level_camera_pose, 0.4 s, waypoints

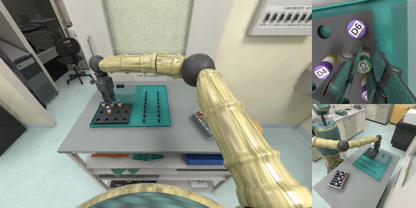R -292 480 584, 0 100 0, 42 0 91, 20. Head 11 42. Camera 553, 0 66 75, 100 0 0
R427620396500600500542500591020 E500500

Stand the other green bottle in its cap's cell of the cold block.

R427615396501600501542499591016
